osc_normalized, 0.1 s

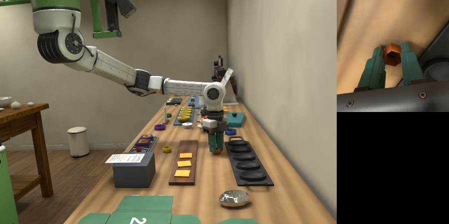R 814 198 23, 0 0 -100, 76 65 0, 26. Base. Camera 779 -837 386, -14 97 -20, 99 13 -6

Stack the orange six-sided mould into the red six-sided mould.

[0.001, 0.001, 0.081, 0.000, 0.000, 0.000, 0.56, 0.000, 0.000, 0.000]
